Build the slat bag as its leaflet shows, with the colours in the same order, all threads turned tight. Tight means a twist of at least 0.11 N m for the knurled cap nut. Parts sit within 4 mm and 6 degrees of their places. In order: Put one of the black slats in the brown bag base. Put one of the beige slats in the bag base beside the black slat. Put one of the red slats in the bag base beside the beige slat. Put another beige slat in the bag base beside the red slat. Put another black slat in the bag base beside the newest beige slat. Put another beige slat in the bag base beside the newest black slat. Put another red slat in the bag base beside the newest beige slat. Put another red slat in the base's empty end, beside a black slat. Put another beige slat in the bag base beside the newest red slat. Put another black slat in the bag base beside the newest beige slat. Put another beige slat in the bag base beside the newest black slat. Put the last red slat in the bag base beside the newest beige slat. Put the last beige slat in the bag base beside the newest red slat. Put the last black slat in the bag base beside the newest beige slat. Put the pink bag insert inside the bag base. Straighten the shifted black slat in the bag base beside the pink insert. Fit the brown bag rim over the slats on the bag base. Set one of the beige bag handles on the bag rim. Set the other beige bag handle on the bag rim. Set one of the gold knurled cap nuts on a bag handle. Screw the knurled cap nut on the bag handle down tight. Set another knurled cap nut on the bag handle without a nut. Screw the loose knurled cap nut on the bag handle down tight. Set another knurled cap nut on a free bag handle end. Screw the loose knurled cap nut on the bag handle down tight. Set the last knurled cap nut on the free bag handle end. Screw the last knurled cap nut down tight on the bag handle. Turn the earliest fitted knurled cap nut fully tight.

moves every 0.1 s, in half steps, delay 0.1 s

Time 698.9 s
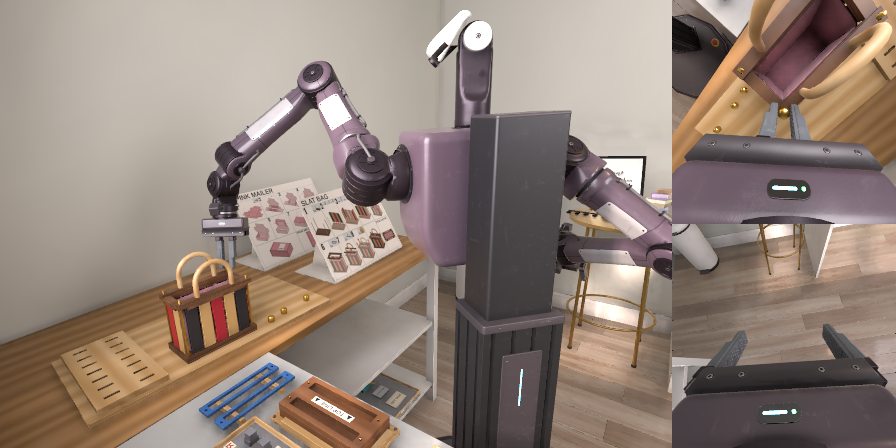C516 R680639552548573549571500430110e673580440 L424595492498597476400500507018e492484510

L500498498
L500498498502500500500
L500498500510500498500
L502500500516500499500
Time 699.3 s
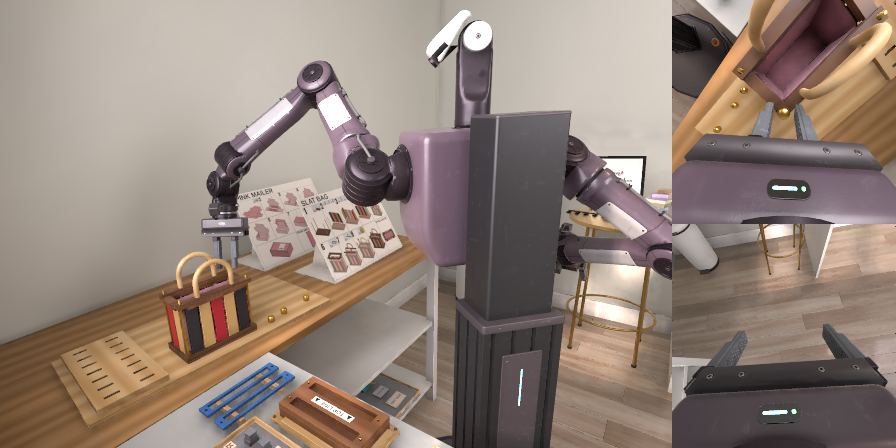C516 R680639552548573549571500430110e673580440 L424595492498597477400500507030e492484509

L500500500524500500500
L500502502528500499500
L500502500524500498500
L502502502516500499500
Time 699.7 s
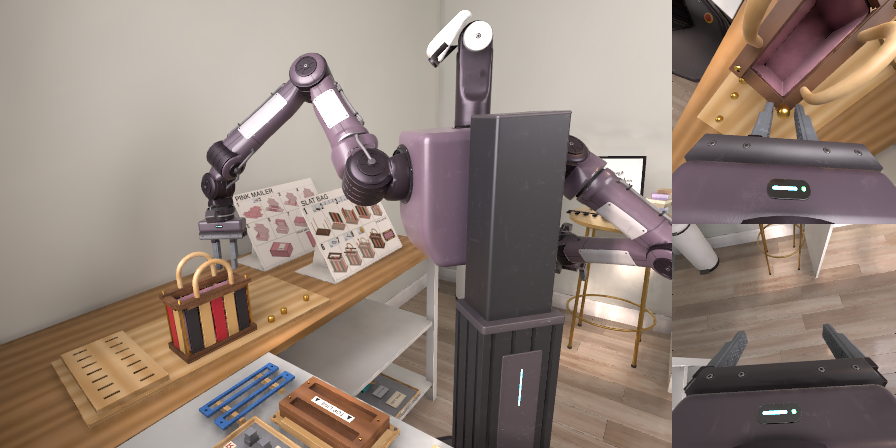C516 R680639551548573549571500430110e673580440 L424595492499600495400500507030e488480503

L502500500508500500500
L502498500
hold
hold
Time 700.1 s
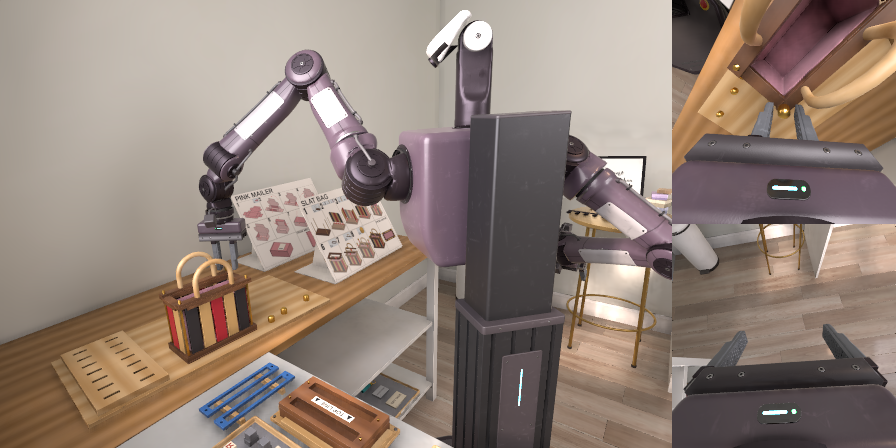C516 R680639552548573549571500430110e673580440 L424595492500600500400500507030e486479500

L500498500500496500496
L502498502500492500470
L502500502
hold
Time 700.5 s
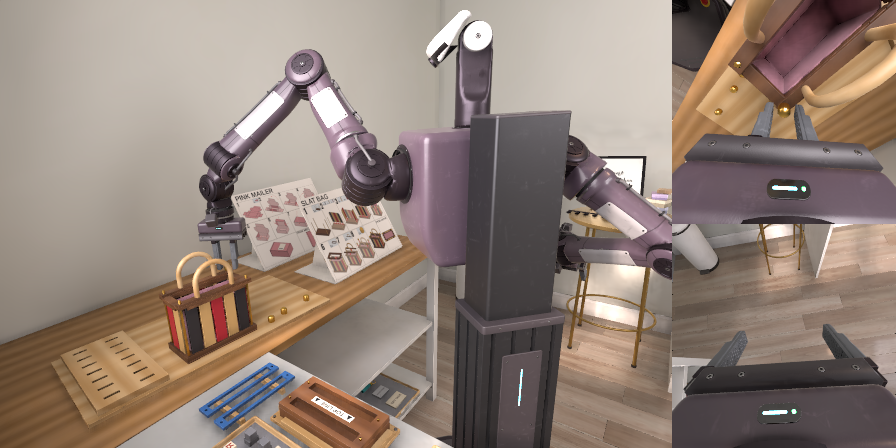C516 R680639551548573549571500430110e673580440 L424595493500600500400500504030e486478500

hold
hold
hold
L502498498500508500500
L502498498500548500500
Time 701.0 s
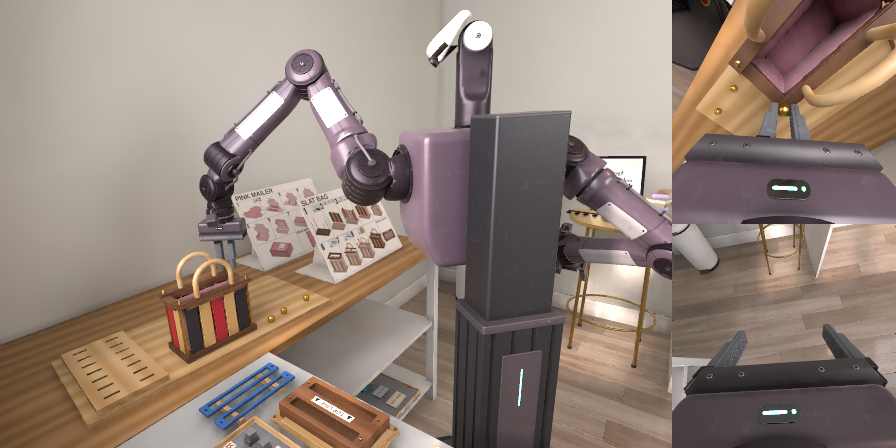C516 R680639551548573549571500430110e673580440 L424595493500600500400500504017e486479500

L502500498500592500500
L500500498500614500500
L500500498500618500500
L500500498500618500500
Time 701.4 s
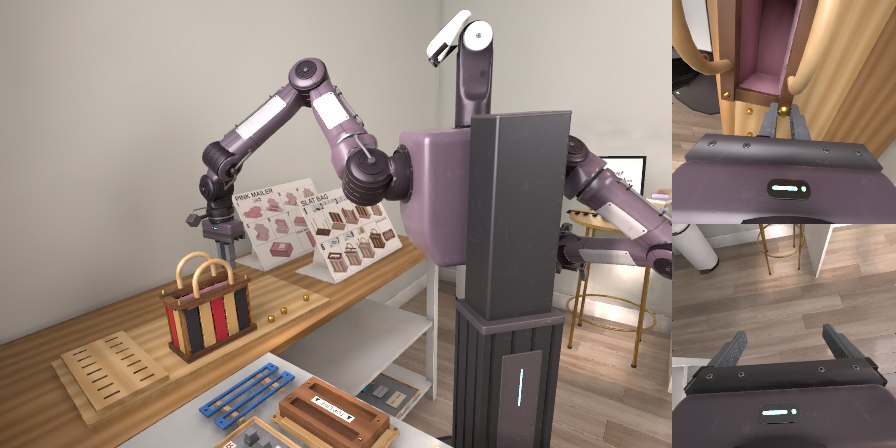C516 R680639552548573549571500430110e673580440 L424595493500600500418500558017e486482505

L500500498500618500500
L498500498500618500500e501528526
L498500498500616500500
L500500498500618502500
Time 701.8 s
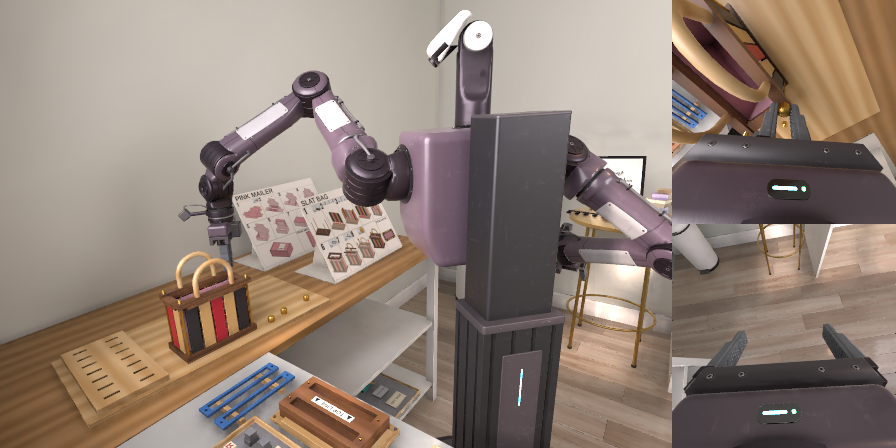C516 R680639552548573549571500430110e673580440 L424595493501600500505500600017e487489512

L500500498500618502500
L500500500500618500500e502528522
L500500500500616500500
L502500500500618500500
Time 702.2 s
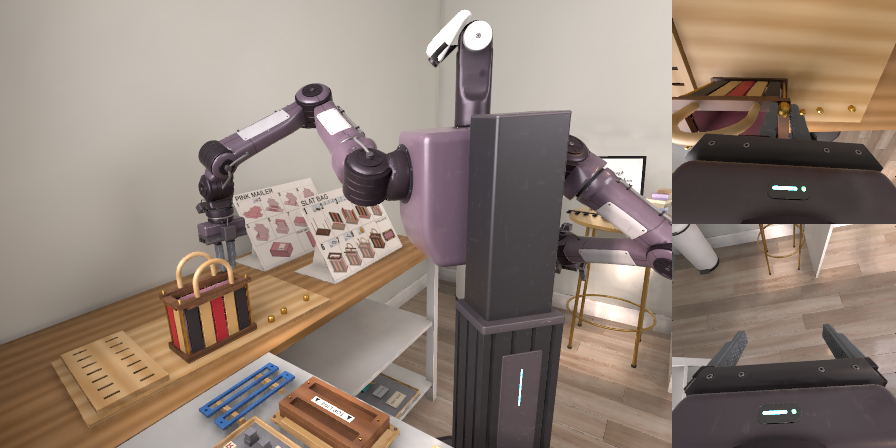C516 R680639551548573549571500430110e673580440 L424595493500600500580500559017e488496517

L502500500500618500500
L502500500500618500500e502518510
L502500500500618500500e502502502
L502500500500618500500e502498500
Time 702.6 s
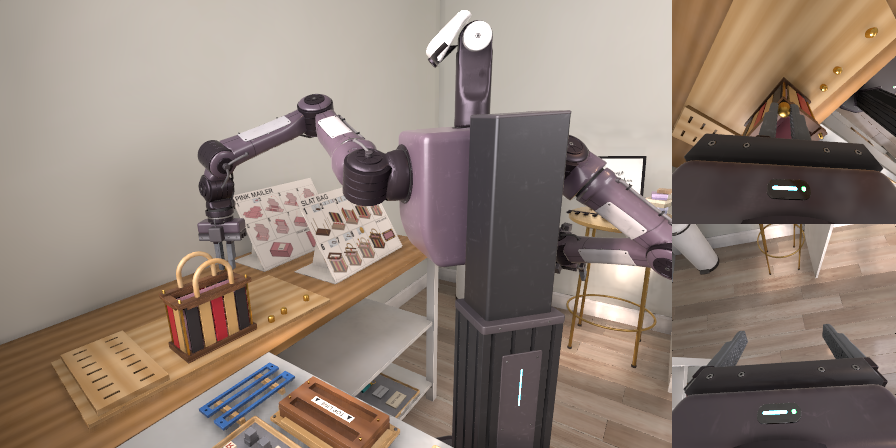C516 R680639552548573549571500430110e673580440 L424596493500600500597500475017e488502521

L504500499500618500500e502498500
L504500497500616500500e500498498
L504500497500616500500e500498498
L504500497500618500500e498506502
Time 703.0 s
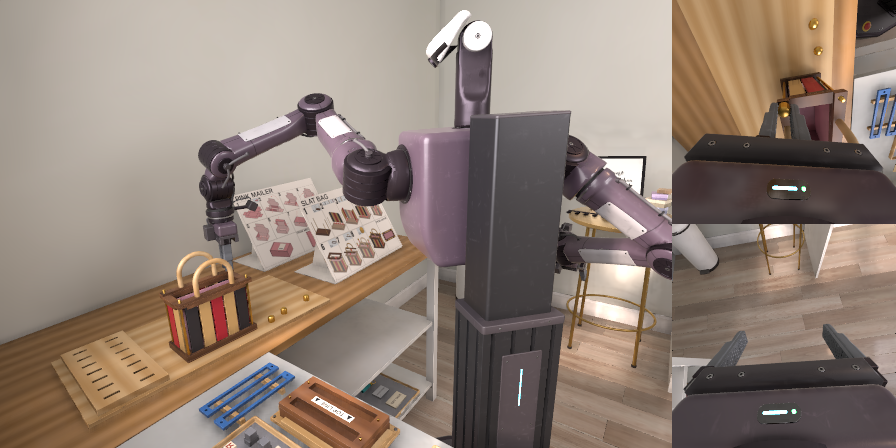C516 R680639552548573549571500430110e673580440 L424596493500600500551500414017e488501521

L504500497500618500500e500500500
L501500496500618500500
L501500496500610500500e500518508
L499498496500568500500
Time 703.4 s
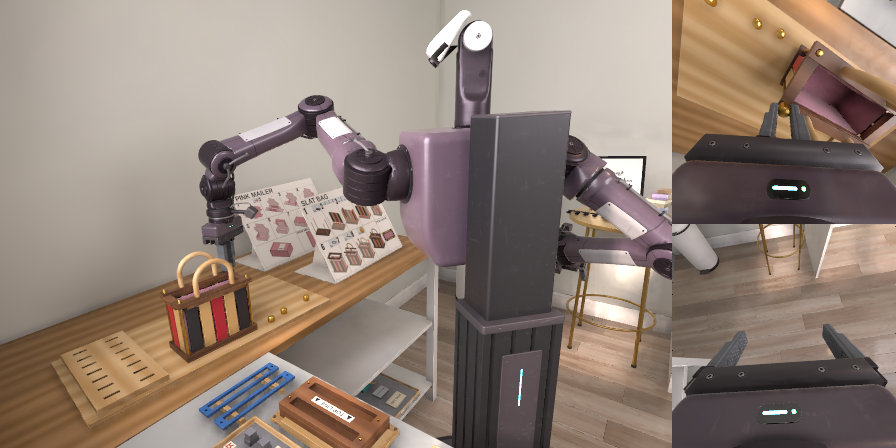C516 R680639551548573549571500430110e673580440 L424596493500600500456500410017e488502522

L499498496500524500500
hold
hold
L501498496500498500510
L501498496500498500509
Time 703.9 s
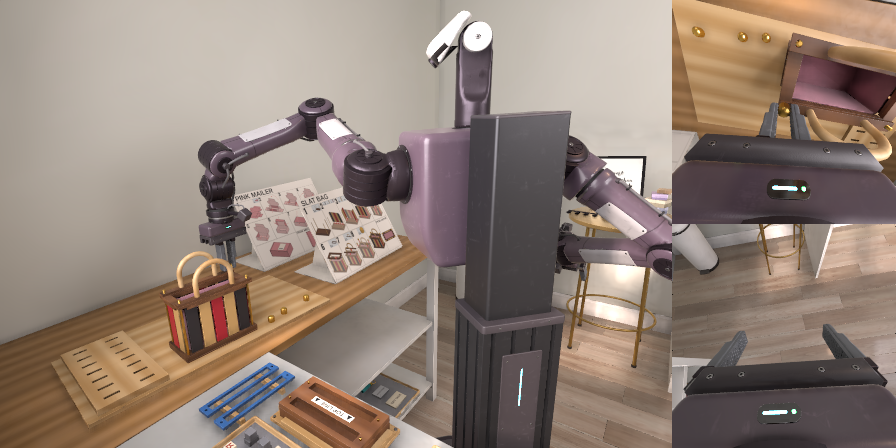C516 R680639552548573549571500430110e673580439 L424596493500600501439500421017e488504522

hold
hold
L500500498500492500500
L500500500500450500500
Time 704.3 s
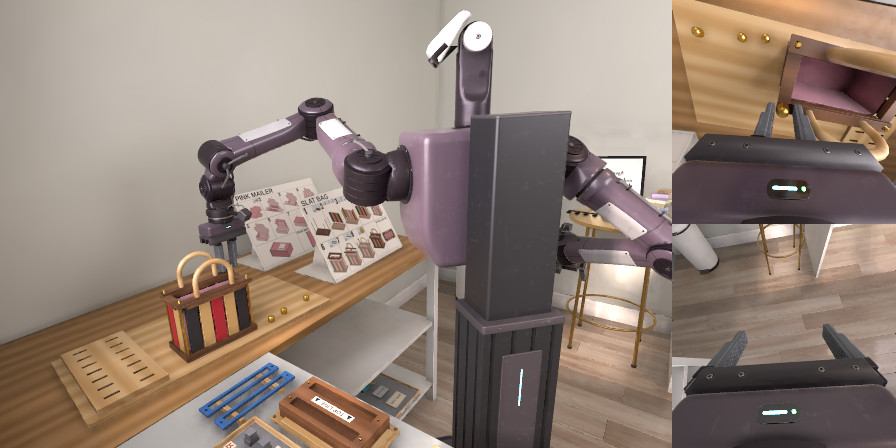C516 R680639551548573549571500430110e673580440 L424596493500600500440500420026e488504522

L500498500500406500500
L502498498500386500500e501470486
L502498498500382500500
L502498498500382500500e500468480
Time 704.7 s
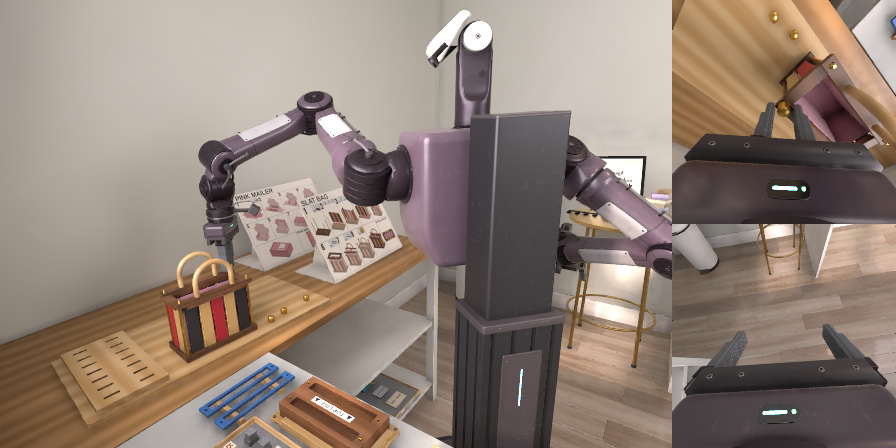C516 R680639552548573549571500430110e673580440 L424596493500600500504500400026e488500520

L500500498500384500500
L500500498500382500500
L500498498500382500500e498468476
L502498498500382500500
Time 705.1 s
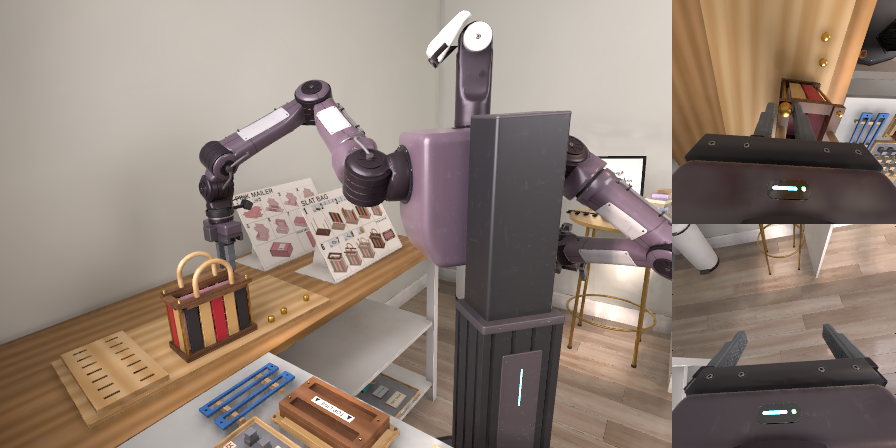C516 R680639552548573549571500430110e673580440 L424596493500600500573500432026e488494516

L502498498500384500500e497468472
L502500500500384500500
L502498500500382502500
L502498498500382500500e498470468
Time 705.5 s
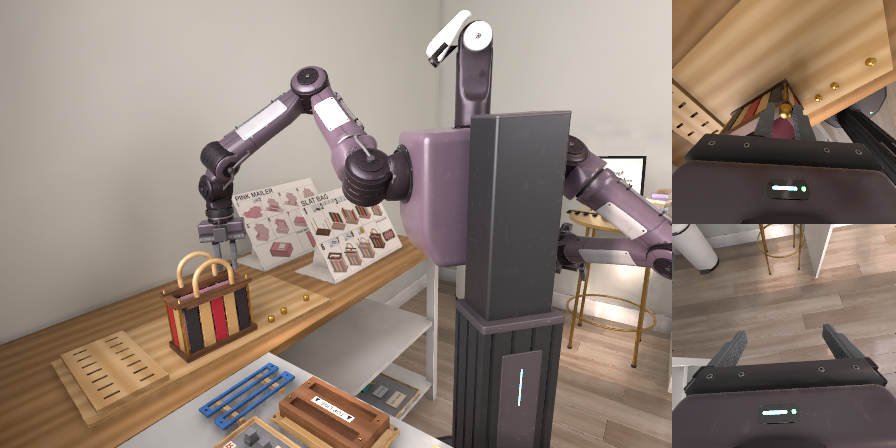C516 R680639551548573549571500430110e673580440 L424596493501600500597499525026e487487510

L500498498500384500500
L500500498500384500500e493472465
L502498498500382500500
L502498498500382500500
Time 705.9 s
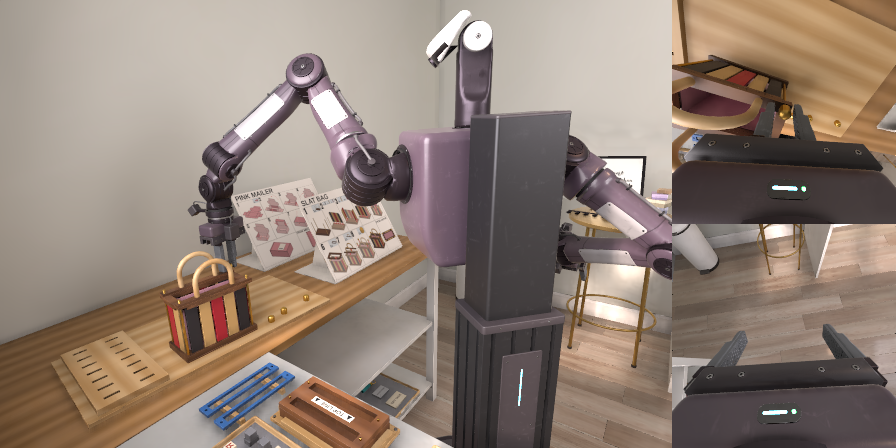C516 R680639551548573549571500430110e673580440 L424596493500600500542500591026e486480502

L502500500500384500500e493478461
L500498500498382500500
L500498498500382500500
L500498498500384500500
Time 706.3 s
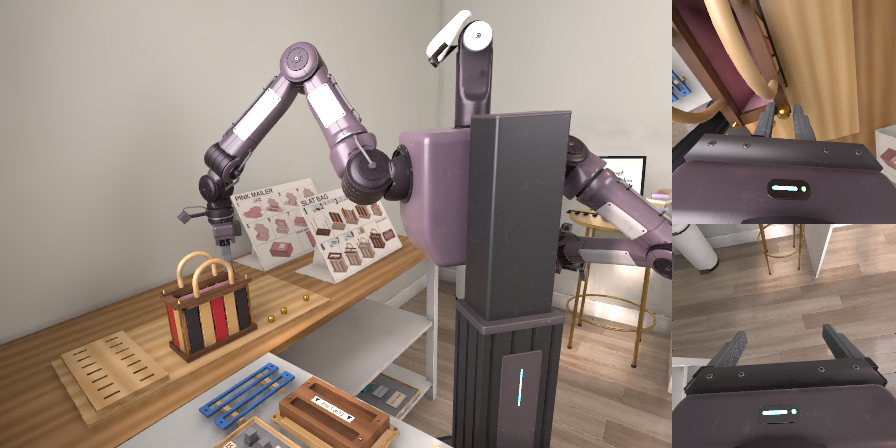C516 R680639551548573549571500430110e673580440 L424596493500600500455500590026e484475494

L502498498500384500500e493490475
L502500498500384500500e498496490
L502500500500390500500e499498496
L500498500500430500500
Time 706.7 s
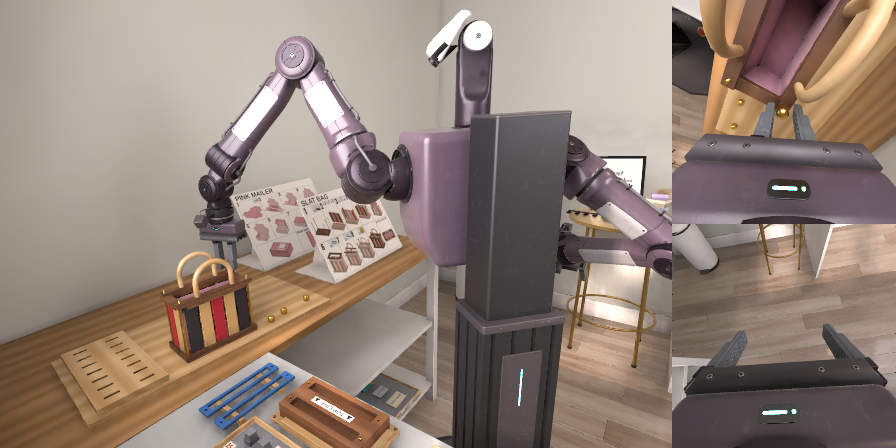C516 R680639551548573549571500430110e673580440 L424596493500600501403500523026e483473488

hold
hold
hold
L502500498500500500474
hold
